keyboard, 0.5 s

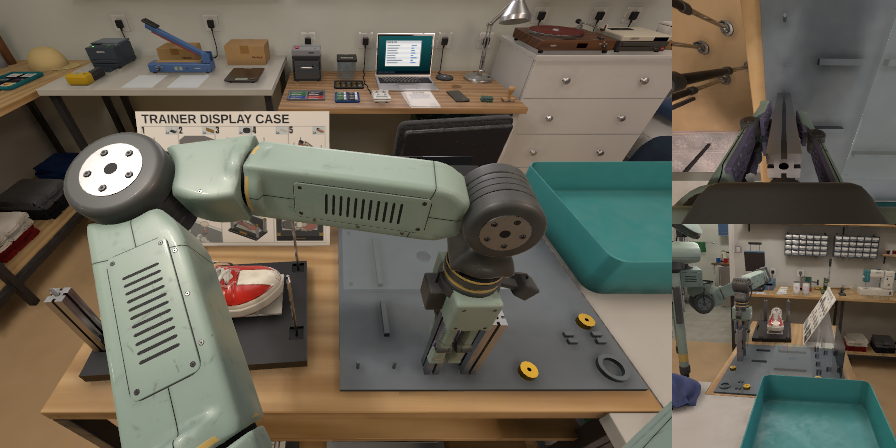R 156 437 238, 0 100 0, -1 0 100, 31. Base. Head -29 41. Camera 536, 0 66 75, 100 0 0

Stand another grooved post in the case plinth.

> x20
